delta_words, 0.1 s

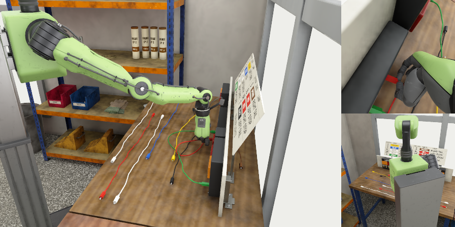R 170 663 1087, 23 86 45, -23 50 -84, 0, tips 15 41 106, 21 55 109, 6 45 63, -10 43 55. Base. Camera 697, 0 44 90, 100 0 0

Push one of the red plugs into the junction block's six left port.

R right 14 up 6 near 3 tipright 1t505512492i500487492m500500500r500499501 B500500500
